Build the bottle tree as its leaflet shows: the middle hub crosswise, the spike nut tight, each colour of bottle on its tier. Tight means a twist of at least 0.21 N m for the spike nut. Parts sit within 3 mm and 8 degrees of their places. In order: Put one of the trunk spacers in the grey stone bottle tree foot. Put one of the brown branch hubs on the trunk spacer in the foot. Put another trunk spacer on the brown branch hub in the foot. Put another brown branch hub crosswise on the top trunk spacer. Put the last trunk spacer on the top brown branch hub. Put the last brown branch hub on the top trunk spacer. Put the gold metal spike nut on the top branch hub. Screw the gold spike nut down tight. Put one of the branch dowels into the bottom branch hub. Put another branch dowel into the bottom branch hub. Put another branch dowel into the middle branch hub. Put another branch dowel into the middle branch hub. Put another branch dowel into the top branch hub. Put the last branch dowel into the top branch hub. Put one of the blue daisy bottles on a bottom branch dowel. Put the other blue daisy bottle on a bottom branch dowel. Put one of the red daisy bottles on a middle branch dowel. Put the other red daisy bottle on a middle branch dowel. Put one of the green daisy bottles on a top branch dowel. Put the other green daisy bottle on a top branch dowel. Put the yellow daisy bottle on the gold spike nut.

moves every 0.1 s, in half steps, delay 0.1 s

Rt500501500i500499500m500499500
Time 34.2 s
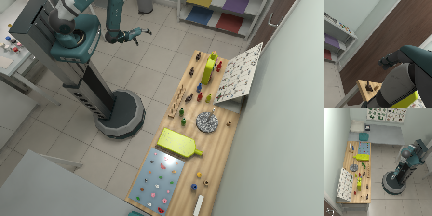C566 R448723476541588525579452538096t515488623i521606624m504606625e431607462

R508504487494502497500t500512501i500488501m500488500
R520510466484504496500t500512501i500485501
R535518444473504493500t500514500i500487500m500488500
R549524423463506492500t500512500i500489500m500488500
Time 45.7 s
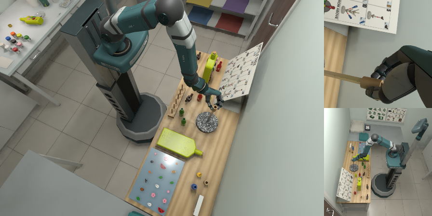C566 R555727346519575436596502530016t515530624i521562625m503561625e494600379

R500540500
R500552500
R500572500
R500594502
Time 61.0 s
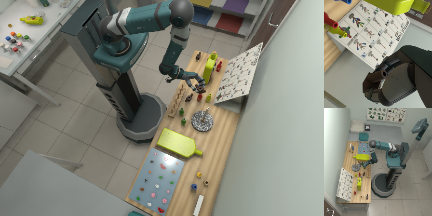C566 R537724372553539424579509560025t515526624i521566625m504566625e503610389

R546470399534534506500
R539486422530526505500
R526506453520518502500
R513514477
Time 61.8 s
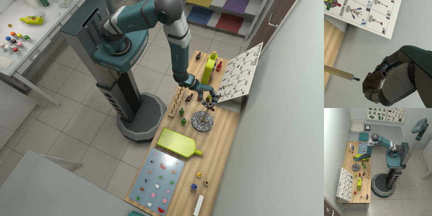C566 R547721348530561426593500537025t515526624i521566625m504566625e493598380

R498508502494498497500
R496516504491496493500
R498522504491496493500
R500528502
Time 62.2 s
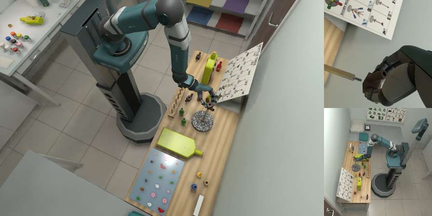C566 R547722349532558425592499539025t515526624i521566625m504566625e494601379

R498530500
R500530500498500500500
R500530500502500500500
R500532498504502502500
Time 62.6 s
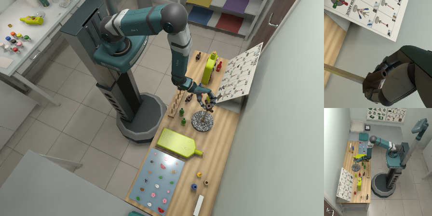C566 R547728349534555424592499540025t515526624i521566625m504566625e498608378

R500542498504502502500
R500556500
R500578500502500500500
R498598502
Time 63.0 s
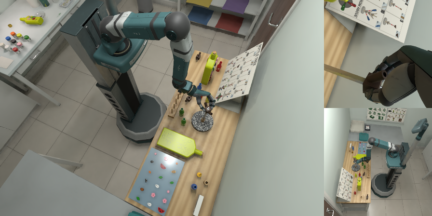C566 R547738348532557424592499539025t515526624i521566625m504566625e501616376

R498606502
R498602502
R498584502
R498564502
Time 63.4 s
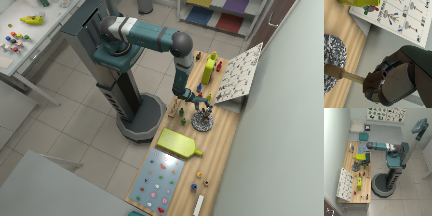C566 R547759348532557425592499538025t515526624i521566625m504566625e504637375

R498546502
R498532502
R498516502
hold
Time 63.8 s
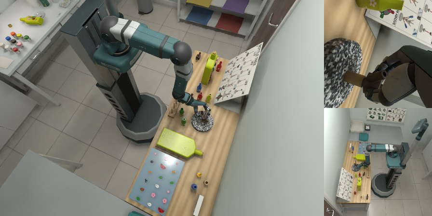C566 R547770348532557425592499539025t515526624i521566625m504566625e505648375

hold
Rt502513497i500491498m500496499
R497498506t501505499i500497499m500498499
R489488523500496500500t500499500i500501500m500501500
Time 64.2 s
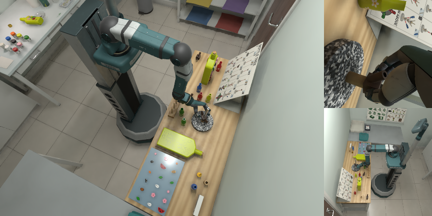C566 R547770348532557425592499539025t515526624i521566625m504566625e505649375

R481474544500492500500t500497500i500503500m500503500
R474466571498486502500t500495500i500505500m500505500
R469466591496480502500t500495500i500507500m500506500
R468466605494474501500i500505500
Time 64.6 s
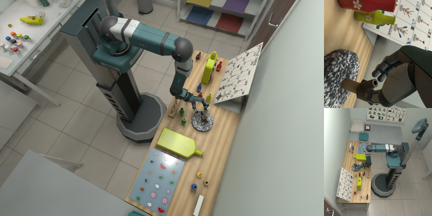C566 R543766358536557426590500544032t514523624i521569625m504570625e507645379

R466468615492470501500
R468470619492468501500
R470472621492466499500
R479478624494464499500
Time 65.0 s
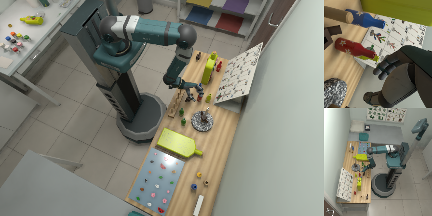C566 R537759382550554432579503561039t514520624i521574625m504574625e511640394

R489486628498464502500
R501496627500466502500
R513506626502468502500
R526516626505470505500
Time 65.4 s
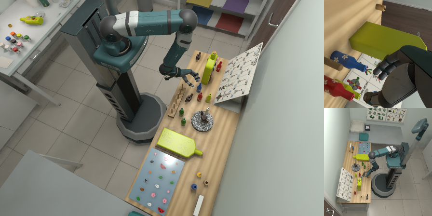C566 R535756408565553446561506579039t514520624i521574625m504574625e512639414

R536522623507474507500
R544528620507478509500
R549532618509482509500
R549536616509484509500
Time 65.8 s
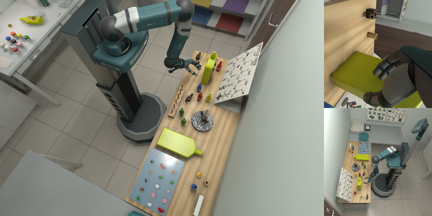C566 R542760434572557461545505589039t514520624i521574625m504574625e509639432

R549536616509486511500
R551534617509488511500
R549534616509490511500
R546532606507492511500
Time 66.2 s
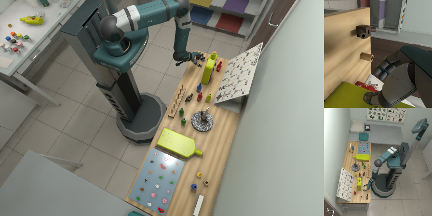C566 R554769458571564472535502593039t514520624i521574625m504574625e506643444

R537526593505492509500
R528518572505494507500
R517512548
R507506525
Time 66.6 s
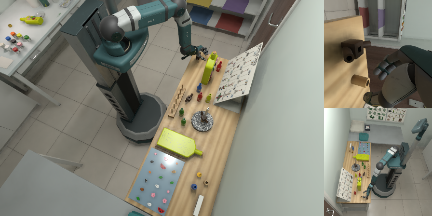C566 R563775477568570477531501595039t514520624i521574625m504574625e502649450

R501502510
hold
hold
R508514497500502500500
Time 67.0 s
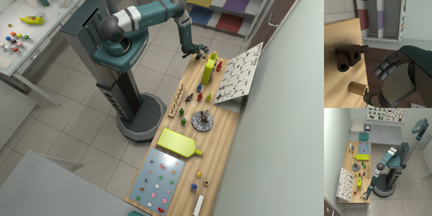C566 R564776480568570479530500595039t514520624i521574625m504574625e501651452

R517528492
R521534488500504500500
R523532491500504500500
R521526494
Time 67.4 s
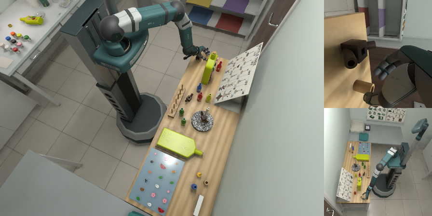C566 R567780479567570477532500595039t514520624i521574625m504574625e502656450

R515518496500502500500
R506508497
hold
hold
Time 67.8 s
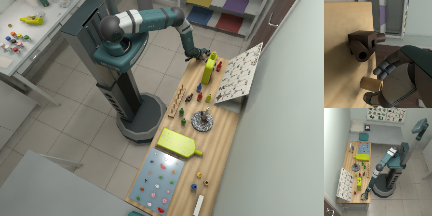C566 R570785478567571476533500594039t514520624i521574625m504574625e501662448

Rt501505500i500495500m500495500
R500500500
Rt500505500i500495500m500495500
Rt500504500i500495500m500495500
